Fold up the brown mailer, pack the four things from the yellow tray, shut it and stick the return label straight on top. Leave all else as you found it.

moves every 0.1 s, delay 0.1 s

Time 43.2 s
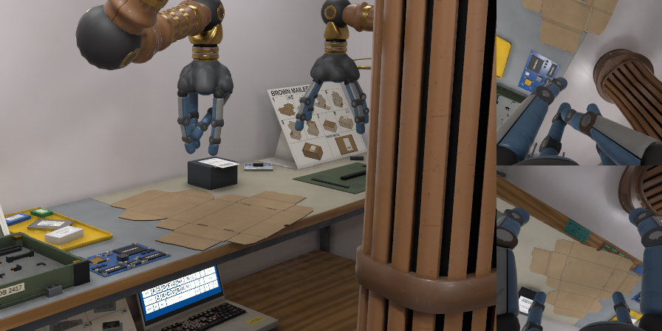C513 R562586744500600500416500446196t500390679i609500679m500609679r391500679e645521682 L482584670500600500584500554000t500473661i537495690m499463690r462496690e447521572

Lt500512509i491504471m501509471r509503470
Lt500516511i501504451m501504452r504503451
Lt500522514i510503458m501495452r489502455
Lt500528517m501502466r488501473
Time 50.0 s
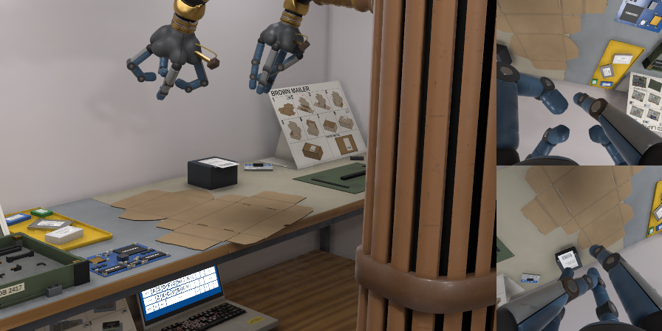C513 R514565789464593502414465537000t500527661i533505689m499536690r468504690e601496705 L452564712468590529519537409014t500500679i534500632m500466632r465500632e430482599

R475486523500515506500
R492493506
hold
Rt500502499
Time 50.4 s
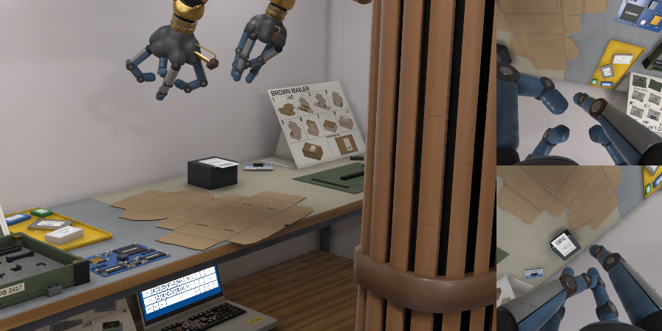C513 R504561798458591507424461552000t500527661i533505689m499535690r468504690e594490707 L452564712468590529519537409014t500500679i534500632m500466632r465500632e430482599

hold
hold
R501498498t500500499
hold
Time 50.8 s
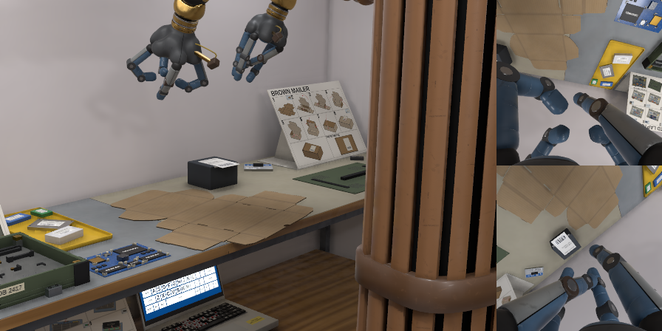C513 R505561798458590508424460552000t500527661i533505689m499536690r468504690e595491706 L452564712468590529519537409014t500500679i534500632m500466632r465500632e430482599

Rt500502498
Rt500504497
hold
Rt500502498
